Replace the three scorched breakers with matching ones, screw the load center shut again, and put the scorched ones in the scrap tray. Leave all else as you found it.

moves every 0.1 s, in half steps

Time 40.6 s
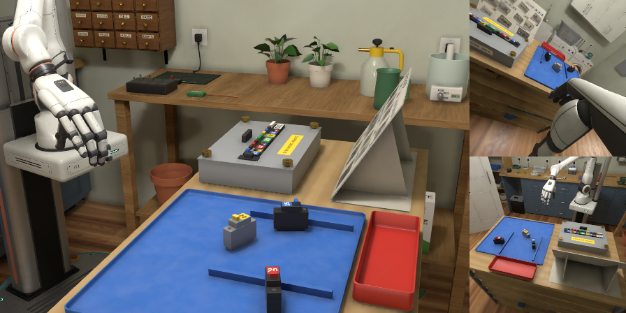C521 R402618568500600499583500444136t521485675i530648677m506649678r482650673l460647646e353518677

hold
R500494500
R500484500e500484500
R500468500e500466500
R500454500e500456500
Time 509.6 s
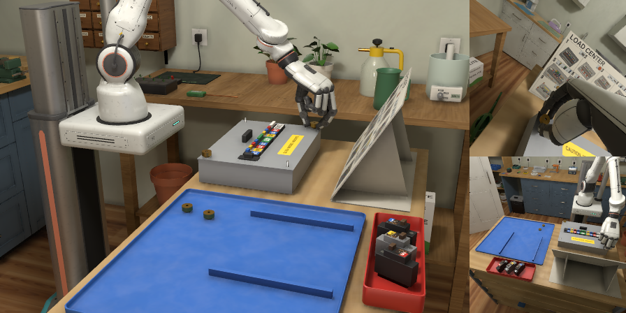C521 R560627648500600500591499459020t522545677i533586678m509586678r486557594l470556584e446499657

R496500498500536500500t501514496i499497498m500497498r500500496l500500496
R497498497500568500500i499496498r500500496l501500496
R500498497500586500500i499494499m500496499r500500496l501501496
R500496497497592500500i499494499r500500496l501501496
R500496497497598500500r500500496
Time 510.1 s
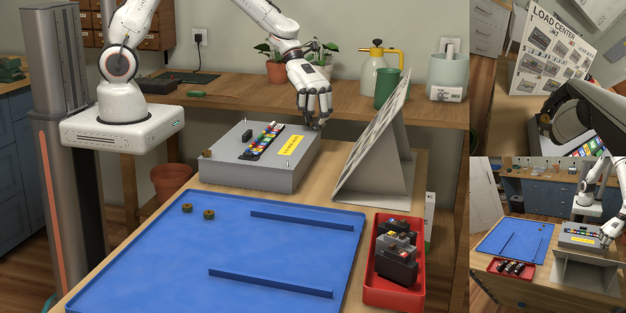C521 R559627648501600500544500410017t522546676i534585678m509584677r486557587l470557578e453503663

R500498497498600501500t501512497r500501496l500501497
R500496497500600503500t501513497r499501496l500501497
R499496496500600503500
R499498496498600501500t503513497i499496499r499501497l500501497
R499498496498600501500
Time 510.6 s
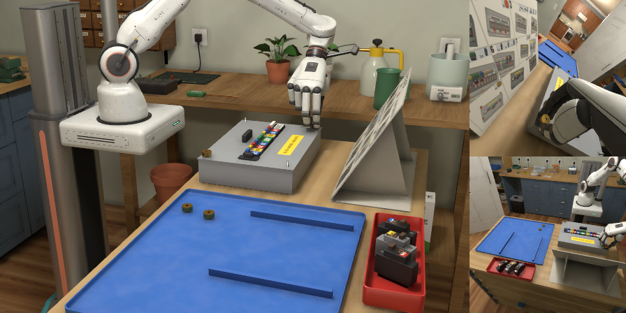C521 R560627648501600499453500412017t520546677i533584678m509584677r486558582l469558574e474519667

R497496497501600502500
R497498497503600500500r500502498l500501499
R499498496503600500500
R497496497503598500500t503511497i499496499
R497498497503566500500t501504499i500498499m500499499r500500501
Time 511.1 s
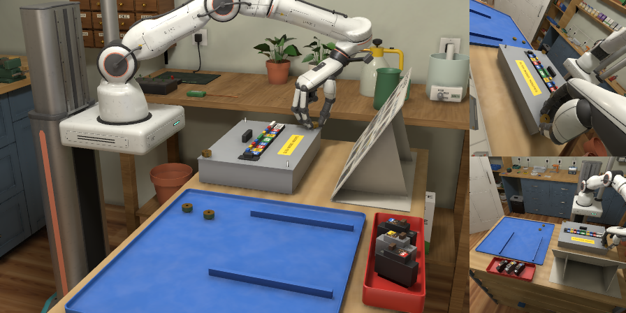C521 R560627648500600499401500483017t520547677i533585678m509585677r486560580l469560572e489539659

Rt500499500i500500499m500501500r500499501l500499501
R496496498502472499500t500498500i500501500
R497496497502428499500t500498500i500502500m500502500
R496496498500406500500t500498500i500503501m500502500
R497498497498402501500t500496500i500505500m500504500r500499501
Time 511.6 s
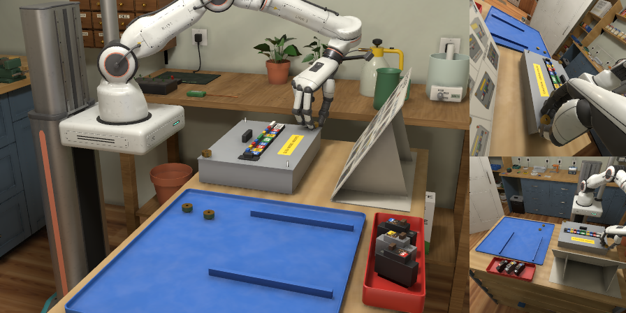C521 R560627648500600500421500439024t520542677i534588678m509587677r486559581l468559573e486533663

R497496500498402501500m500505500r500500505l502497504
R497496500500402500500t501498500i500503500r500499505l501499504
R497496500500402500500i500502500l501498508
R497496500499402498500t501501500i500501500m500501501r500499507
R496496501499404498500l501499506
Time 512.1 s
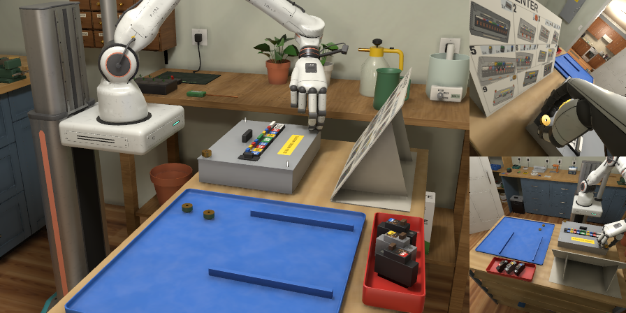C521 R560627648499600500502500400030t521540677i534592678m509592678r486557589l469556581e468513666

R496496501499404498500r500500506
R497498500500404497500l501500502
R496498498502404499500r500500502
R494498500502404499500l500500501
R494498500502410499500t499502500i500499500m500498500
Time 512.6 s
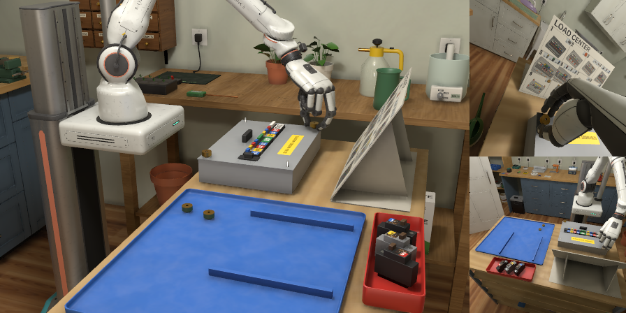C521 R560627648499600499580501440029t522542677i534592678m509592678r486557593l470556585e450501660

R495498497502436496500t499505500i500496500m500494500
R497498497502466496500t499505500
R497498497502488499500t499505500i500495500m500494500
Rt499500500i500495500m500499500
Ri500495500
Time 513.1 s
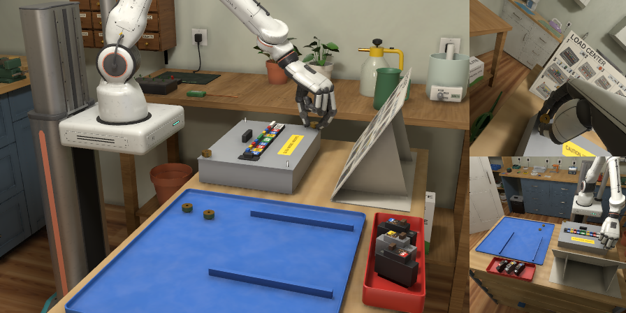C521 R559627648500600499592500460020t522546677i534587678m509587679r486557594l470556585e446499657

Rt500506498i500500499m500497498r500500499l500500499
Rt501512497i499499499m500495498r500500496l501500496
Rt500510497
R499498498500512500500t500510497i499497499r500500496l501501496
R499498498500544500500t500510497i499496499m500495498r500500496l501501496
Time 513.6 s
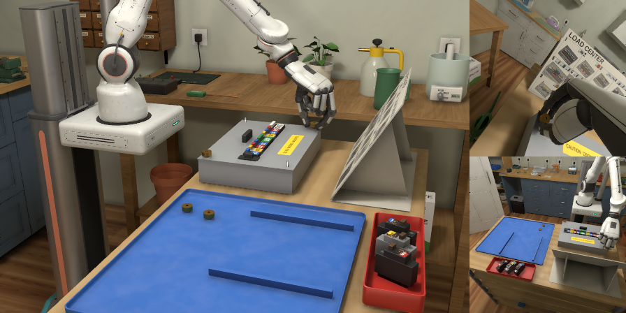C521 R559627648500600500590500457018t522547676i533587678m509585678r486557589l470556581e446499657

R500498497499572498500t501511497i499495499r500500496
R500498497499586498500t501512497m499495498r500501496l500501497
R500496497497594500500r499501496l500501497
R500496497498598501500r499501496l500501497
R500498497498600501500t502514496r499501496l500501497
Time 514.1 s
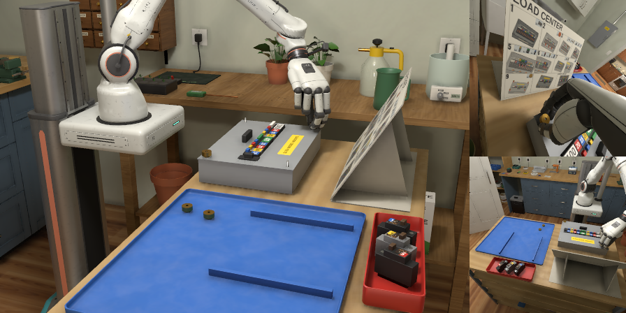C521 R559627648501600500532500405017t521546677i533585678m508583677r486558583l470558575e458505664

R500498497498600501500
R499496496498600501500m500498499r500502498l500501498
R499496496500600503500
R499498496501600502500
R499498496501600502500r499502499
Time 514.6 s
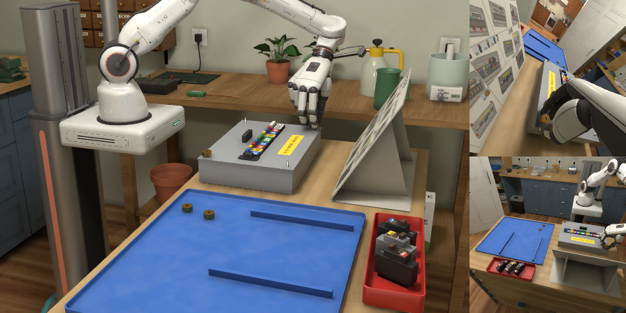C521 R560627648501600499434500425017t520546677i533585678m508584677r486560580l469559573e479524666

R499496496501598502500
R499498496502602499500
R497498497502594499500t503510497i500497498
R496496495503558500500t501503500i500499500m500499500
R496496495504514499500t500499500i500501500m500501500r500499500
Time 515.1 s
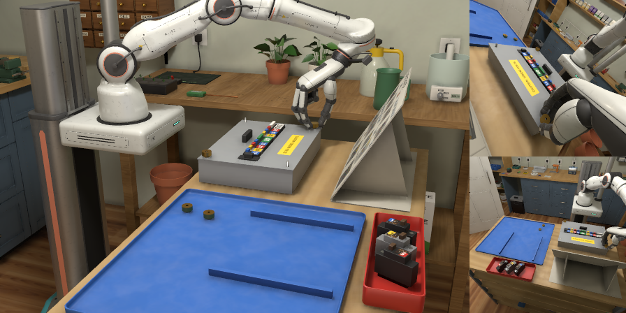C521 R560627648500600498401500487017t520546676i534585677m508584677r485561580l469559573e491541658

R496496495504462499500t500499500
R497498497503420500500t501498500i500502500m500502500
R497498500500404500500t501498500i500503500m500503500
R497496500497402500500t500496500i500505500m500505500r500500502l500499502
R497496500498402501500t499497499m500505500r500499502l500500504
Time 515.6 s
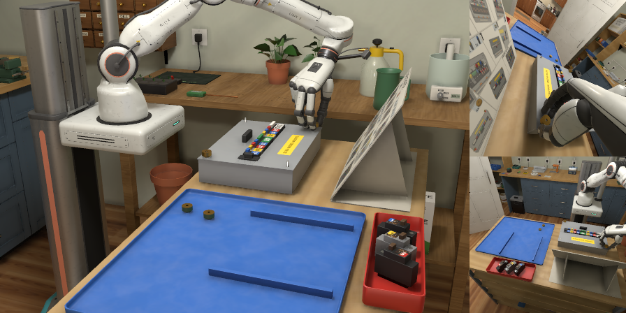C521 R560628648500600500436500423027t521541677i533590678m508589677r486560581l468559574e482528665

R497496500500404500500r500498508l501498504
R497496500499404498500t500500499m501502500r500499506l501498508
R496496501499402498500t501501500r500499504
R496496501499402498500r500500503l500500504
R497496500500402500500r500500503l501500502
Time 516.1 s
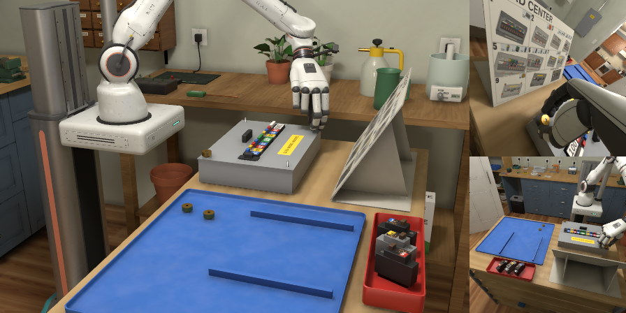C521 R560627648499600499523500403030t521541676i533591678m509592678r486558589l469557582e463509666

R497496500502402499500r500500503l501500502
R497498500502404499500r500500503
R494498500502406499500r500500503l501499501
R494498500503412497500t499502500i500498500m500498500r500499503l501499501
R496498498502440496500t499503500i500496500m500496500
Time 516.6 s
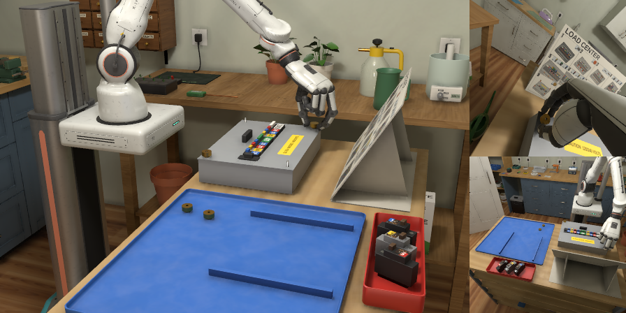C521 R560627648499600499589500454027t522543676i533590678m509591678r486557593l470556584e447499658

R497496497502472496500m500496500
Rt499503500i500496500m500496500
R499498496502498499500t500503500i500501500m500496500
Rt500498500m500496500
Rt500502500i500499500m499500500
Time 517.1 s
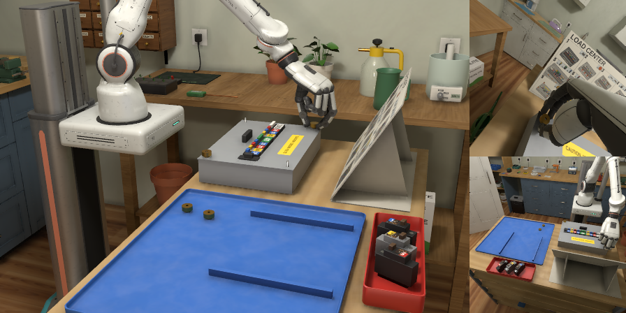C521 R560627648500600500592500460022t522543676i533589678m509586678r486557594l470555585e446499657

R497498500500506500500t500507498i500496499m500499499r500501497l500501497
R497500500500534500500t500507499r500500496l501500496
R499498498500566500500r500500496l501501496
R499498498499584498500t501505499m500498499r500500496l501501496
R499498498497592500500t502507498i499497499r500500496l501501496
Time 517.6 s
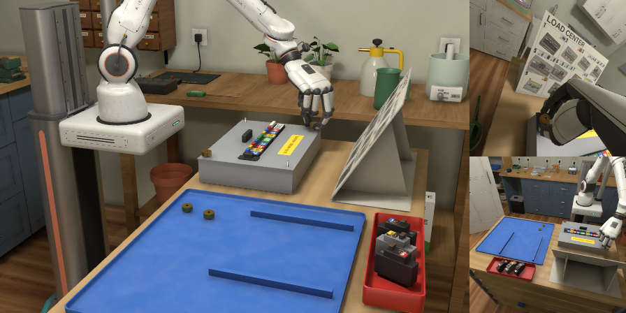C521 R559627648501600501561500421019t521545676i534586677m509585677r486557588l470557579e450501661

R500498497497596500500t502509497i499496499m499497499r500501496
R502498499498598501500t503510497r500501496l500501497
R500496497498600501500t503511497r500501496l500501497
R500496497498602501500t503512497i499496499m500498499r500501496l500501497
R500498497500600503500r499501497l500501497
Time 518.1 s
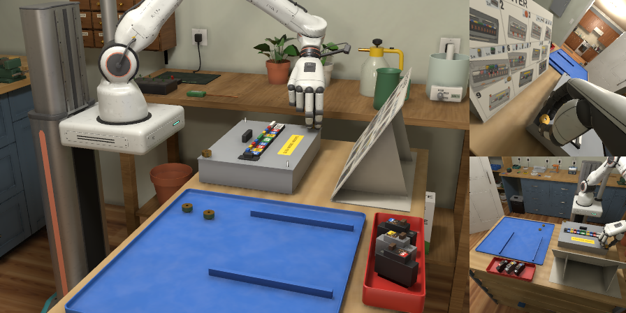C521 R559627648501600499472500404017t520545676i533585677m508583676r486558582l470558574e469514667

R500498497501600502500t504512497
R500498497500600500500r499502498l500501498
R499498496500602500500
R499498496503602500500i499495499m500497499r500502499
R499498496503598500500t504511497i500496499
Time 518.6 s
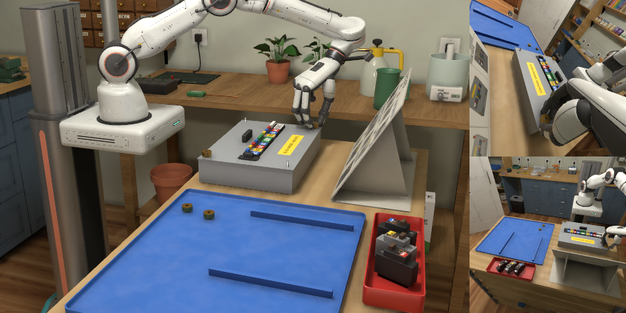C521 R559627648501600498409500458017t520546676i533585677m508583676r486560580l469559572e487535662

R499498496503570500500t502505499i500498500m500499500
R499498496503530500500t500499500i500500499m500501500r500499500
R496496495502478499500i499501500
R497498497502432499500t500498500i500502500m500502500
R496496498502408499500t500498500i500503500m500502500
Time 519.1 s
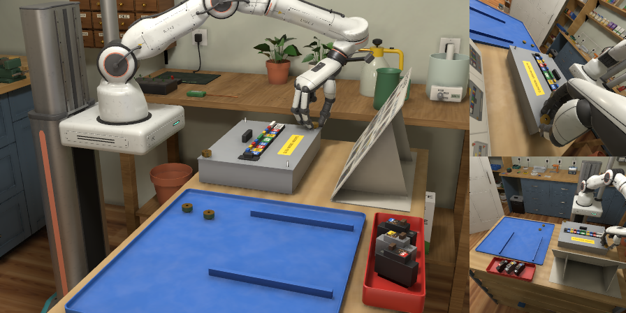C521 R560628648500600500406500465020t520544676i533586678m508585677r486559580l469559572e488537660

R497496497500402500500t500497500i500503500m500503500
R497496500498402501500
R496496501498402501500
R497496500499404498500i500501500m500502500r500500502l500499502
R497496500499404498500i500502500m500503500r500499506l501496504
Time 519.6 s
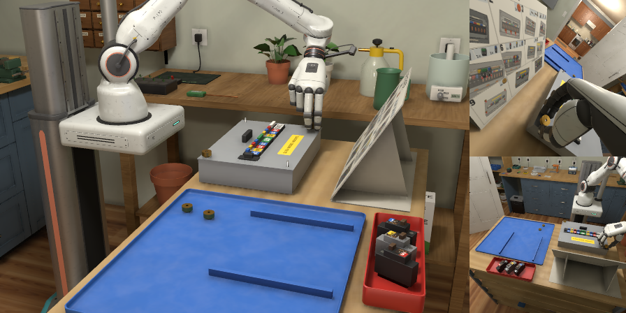C521 R560628648500600500481500402027t520541676i533589677m508589677r486559581l469559573e472517667

R496496501499402498500t501500500m500503501r500499504l501497507
R496496498500402500500r500499503
R496496498502404499500r500499505l500500504
R497498500500404497500r500499506
R496498501500406497500r500500503l501500502
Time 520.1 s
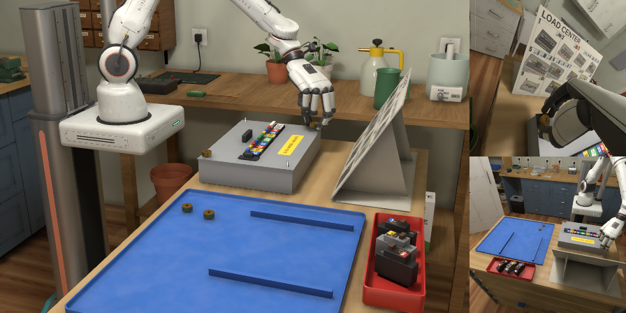C521 R560627648499600499560500420029t522541676i533591677m508591678r486557589l469556580e453502662

R494498500502408499500i501501500m501500500r500500505l501500505
R495498497502430499500t499503501i501497501m501496501
R496498495502464496500
R499498496502488496500t499503500i500496500m500495500
R499500496502498499500t499506500i500494500m500495500
